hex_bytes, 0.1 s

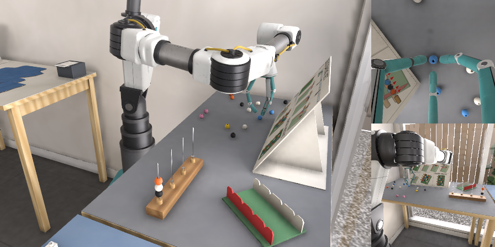R 296 445 1064, 0 100 0, -9 0 100, 27, tips 0 -20 199, 17 10 199, -17 10 199. Base. Camera 1283, 0 43 91, 100 0 0

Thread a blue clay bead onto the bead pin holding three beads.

7FD7FF84C800800800D7A800800800800800800800800800800800800
